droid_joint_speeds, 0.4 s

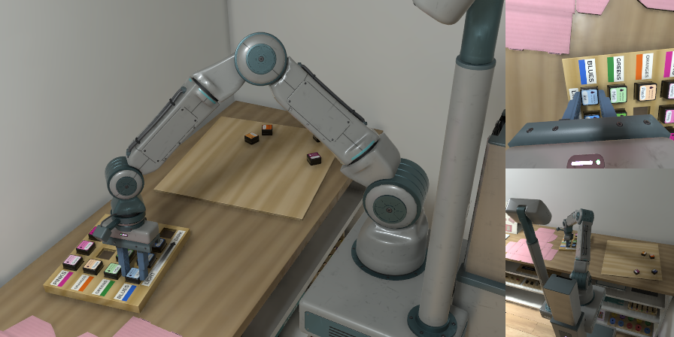R joints -7 42 35 96 -22 46 -53, 511 315 41, -3 13 -99, 97 22 0, 32. Torso joints 505. Base. Camera -220 945 877, 46 -70 -54, -85 -52 -5

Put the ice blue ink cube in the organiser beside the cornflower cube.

[0.02, 0.00, 0.01, 0.01, 0.01, -0.01, -0.01, 0.57, 0.000, 0.000, 0.000, 0.000]
